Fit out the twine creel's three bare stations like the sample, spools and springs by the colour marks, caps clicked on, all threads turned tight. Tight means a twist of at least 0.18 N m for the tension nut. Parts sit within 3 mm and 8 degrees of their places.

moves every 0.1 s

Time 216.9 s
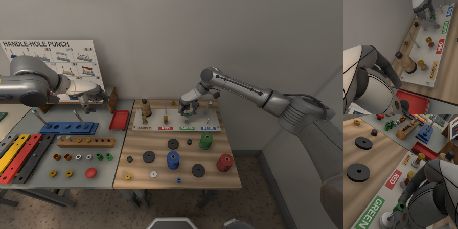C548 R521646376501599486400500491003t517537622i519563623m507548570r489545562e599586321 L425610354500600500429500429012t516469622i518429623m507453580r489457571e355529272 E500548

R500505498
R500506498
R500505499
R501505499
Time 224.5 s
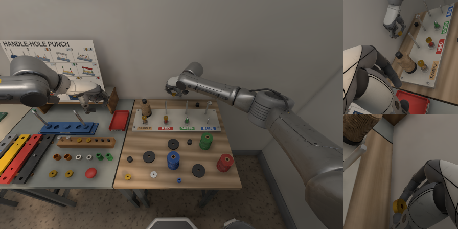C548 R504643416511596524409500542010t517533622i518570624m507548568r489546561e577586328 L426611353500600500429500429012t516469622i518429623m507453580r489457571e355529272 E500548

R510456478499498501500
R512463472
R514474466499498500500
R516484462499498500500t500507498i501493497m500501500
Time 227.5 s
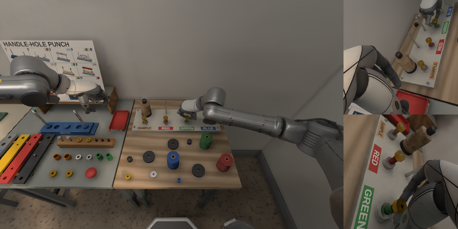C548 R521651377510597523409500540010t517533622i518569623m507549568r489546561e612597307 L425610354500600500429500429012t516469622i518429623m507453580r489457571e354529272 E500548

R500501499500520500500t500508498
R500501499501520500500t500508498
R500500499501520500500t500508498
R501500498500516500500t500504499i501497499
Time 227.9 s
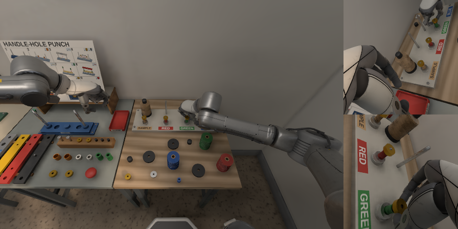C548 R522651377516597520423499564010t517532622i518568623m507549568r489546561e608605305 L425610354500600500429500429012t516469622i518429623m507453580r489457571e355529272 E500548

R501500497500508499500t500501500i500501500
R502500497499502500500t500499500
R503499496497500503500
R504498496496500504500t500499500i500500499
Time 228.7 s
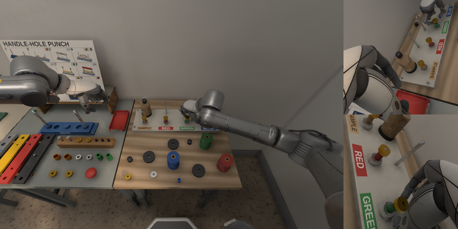C548 R523650374509599510428500569020t516527622i517578624m507549570r489545562e610605303 L425611354500600500429500429012t516469622i518429623m507453580r489457571e355529272 E500548

R505497495494500506500t498489503i499512503m500498508r500498507
R505497495494500506500t498491505i499513507m500500506r500500505
R505497496495500505500t499494504i500507506m500500504r500500504
R507497497496500504500t499496502i500499502
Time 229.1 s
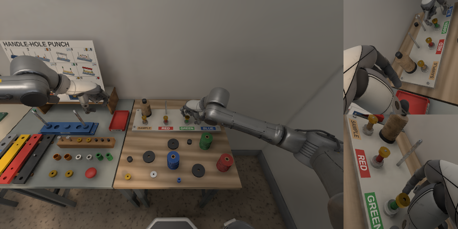C548 R524650372502600502428500569039t513515627i516593630m507547578r489544570e613604302 L425610354500600500429500429012t516469622i518429623m507453580r489457571e354529272 E500548

R513498498t500499500m500500502
R517499497
R516500496t500499501i501495500
R513500493i501492500
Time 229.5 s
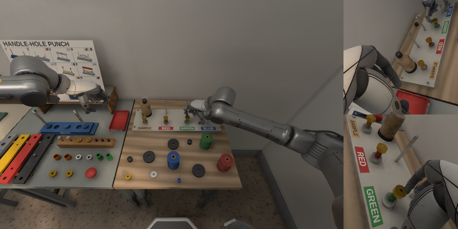C548 R529649371500600500428500569041t513514627i515595629m507547580r489543571e617602299 L425611354500600500429500429012t516469622i518429623m507453580r489457571e355529272 E500548

R509500489i502490500
R503500486i502490500
R498499485i503491500
R492500486
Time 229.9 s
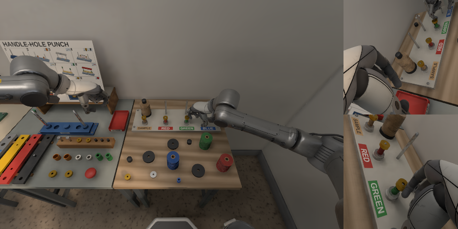C548 R531649368500600500428500570037t513513628i515584629m507547580r489543571e620602297 L425610354500600500429500429012t516469622i518429623m507453580r489457571e354529272 E500548

R488501489i502500500
R487501494i501504501
R488501499i500507501
R489501504i500509501
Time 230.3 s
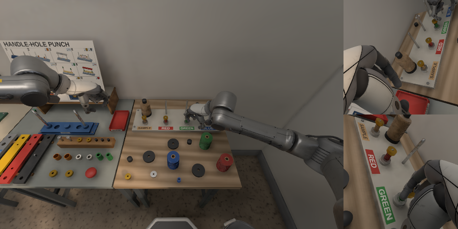C548 R527649365500600500428500570035t513512628i518580629m507547580r489543571e618604298 L425610354500600500429500429012t516469622i518429623m507453580r489457571e354529273 E500548

R492501508i499510501
R498501512i499511501
R503500513i498510500
R508500513i498509500
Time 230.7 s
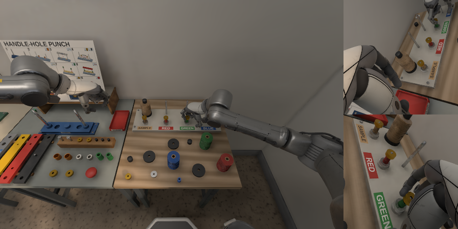C548 R525650368500600500427500569038t513513628i520587630m507547580r489543571e615604300 L425611354500600500429500429012t516469622i518429623m507453580r489457571e355529273 E500548

R513500511
R515500505i497498500
R515499500i497495500
R512499494i497492500
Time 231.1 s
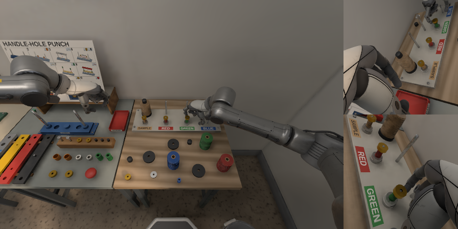C548 R529650371500600500428500569044t513513628i516598629m507547580r489543571e617602299 L425611354500600500429500429012t516469622i518429623m507453580r489457571e355529272 E500548

R508500490i499490500
R503500487i501490500
R498500485i501491499
R492500485i502491499e500501499
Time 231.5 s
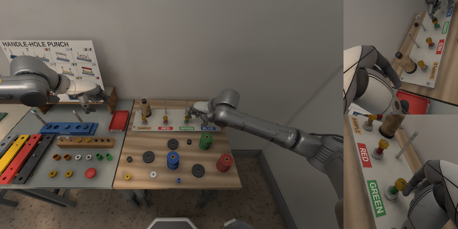C548 R531649368500600500429500570039t513513628i515588629m507547580r489543571e619602296 L425610354500600500429500429012t516469622i518429623m507453580r489457571e354529272 E500548

R487500486
R485501493
R486502499i501505501
R490502504i500507502
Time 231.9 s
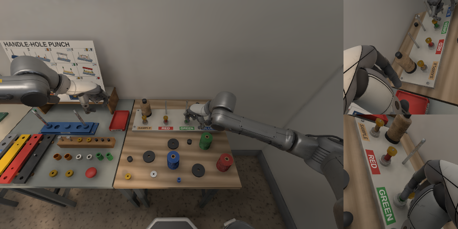C548 R527649365500600500428499569035t513513628i517580628m507547580r489543571e618604298 L425611354500600500429500429012t516469622i518429623m507453580r489457571e355529273 E500548

R493501508i500510502
R497501513i499511502
R499500518i498511501
R501500517i497510500
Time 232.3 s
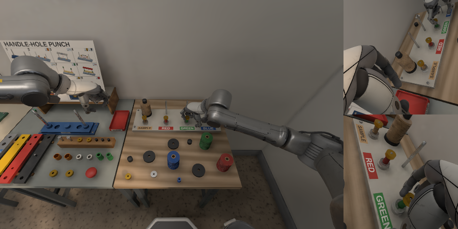C548 R524650370500600500427500569039t513513628i519589630m507547580r489543571e615603301 L425611354500600500429500429012t516469622i518429623m507453580r489457571e355529273 E500548

Ri497505499
Ri499499499
Ri500496500
Ri500495500
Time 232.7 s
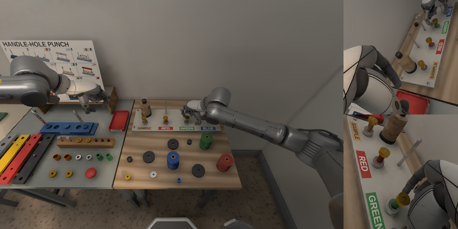C548 R524650372500600500428500569040t513513628i516592629m507547580r489543571e614603302 L425611354500600500429500429012t516469622i518429623m507453580r489457571e354529272 E500548

hold
R502500500
R509499499i501498500
R515499498i501498500
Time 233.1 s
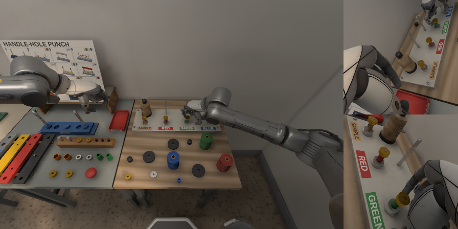C548 R525650372500600500428500569040t513513628i516591630m507547580r489543571e615603301 L425611354500600500429500429012t516469622i518429623m507453580r489457571e355529272 E500548

R517500497i500496500
R515500495i500492500
R511500491i501490500
R506500487i502489500
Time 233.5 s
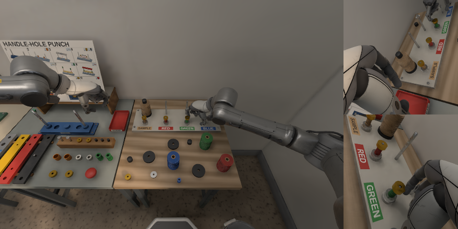C548 R531650371500600500428500570041t513513628i514593630m507547580r489543571e619602298 L425611354500600500429500429012t516469622i518429623m507453580r489457571e354529272 E500548

R501500485i502490499
R495500484i503492499
R490500487
R487500491i502502501
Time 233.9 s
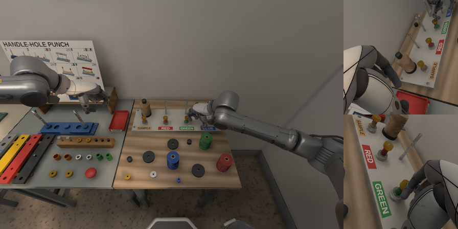C548 R530650366500600500428500570035t513513628i517580628m507547580r489543571e619603296 L425610354500600500429500429012t516469622i518429623m507453580r489457571e354529272 E500548

R486501496i501505501
R488501501i500507501
R491501506i499509501
R495501510i499510501
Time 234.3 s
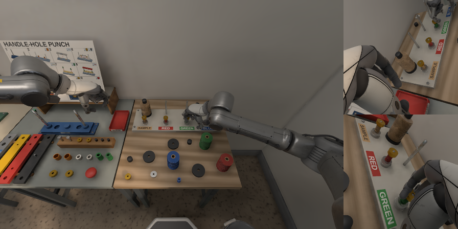C548 R526650366500600500428500569035t513513628i518581629m507547580r489543571e616604299 L425611354500600500429500429012t516469622i518429623m507453580r489457571e355529273 E500548

R501500512i498511501
R505500513i497509501
R511499513i497508501
R515500509i497501500
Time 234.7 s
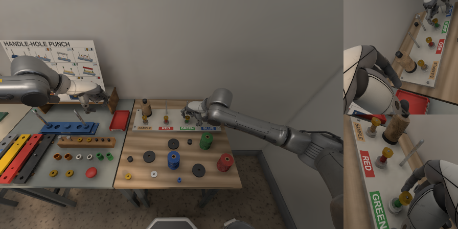C548 R525650370500600500427500569042t513513628i518595630m507547580r489543571e616603301 L426611354500600500429500429012t516469622i518429623m507453580r489457571e355529273 E500548

R516500502i497496499
R514500496i497493499
R509499491i499491499
R505499488i501492500
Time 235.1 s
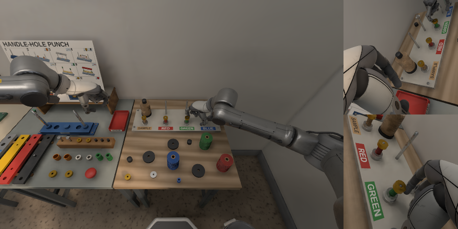C548 R531650370500600500428500569042t513513628i514595629m507547580r489543571e618602298 L425610354500600500429500429012t516469622i518429623m507453580r489457571e354529272 E500548

R500499486i501491500
R495499485i502491500
R489500486
R486501490
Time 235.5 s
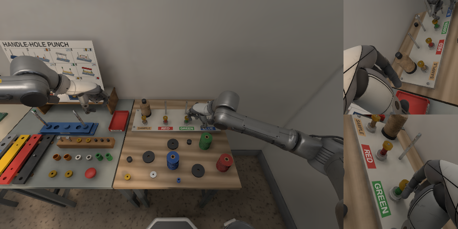C548 R530650366500600500429500570036t513513628i515583629m507547580r489543571e619603296 L425610354500600500429500429012t516469622i518429623m507453580r489457571e354529272 E500548

R486501496i501503501
R487501502i501506501
R490501507i500508501
R495501510i500509501
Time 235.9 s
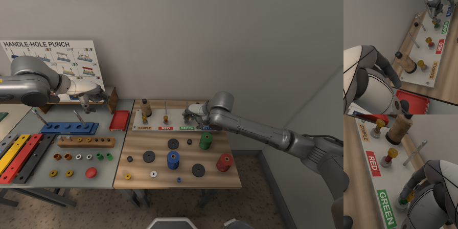C548 R525650366500600500428500569035t513513628i518581629m507547580r489543571e616605299 L425611354500600500429500429012t516469622i518429623m507453580r489457571e355529273 E500548

R501501512i498511501
R506500513i498509500
R511499512i497507500
R515500509
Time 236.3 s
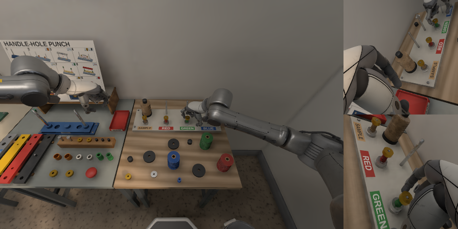C548 R526650370500600500427500569043t513513628i518596630m507547580r489543571e616603300 L426611354500600500429500429012t516469622i518429623m507453580r489457571e355529273 E500548

R515500502i497496500
R514500497i498492500
R511499492i499490500
R506499488i501489500
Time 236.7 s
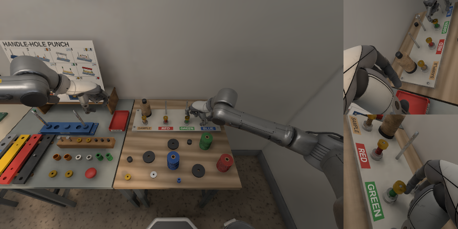C548 R531650370500600500428500569042t513513628i514596630m507547580r489543571e618602298 L425611354500600500429500429012t516469622i518429623m507453580r489457571e354529272 E500548

R500499486i502490500
R495500485i502491499
R489500486i502494499
R486501490i501500500
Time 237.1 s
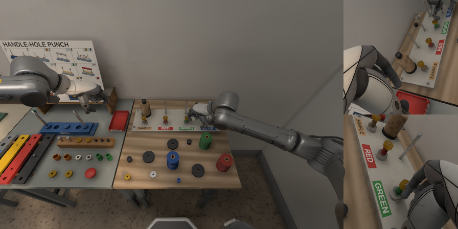C548 R530650366500600500429499570035t513513628i516582628m507547580r489543571e619604296 L425610354500600500429500429012t516469622i518429623m507453580r489457571e354529272 E500548

R486501497i501503501
R488501502i500506501
R491500507i500508501
R495500510i499510501
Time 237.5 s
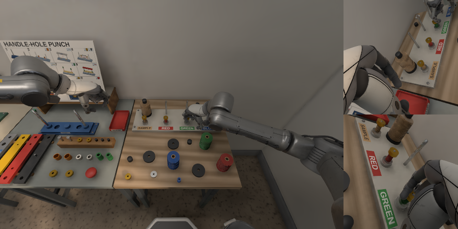C548 R526650366500600500428500569035t513512628i517580628m507547580r489543571e616605298 L425611354500600500429500429012t516469622i518429623m507453580r489457571e355529273 E500548

R501500513i498511501
R506500513i498510501
R511499512i497507500
R515500509
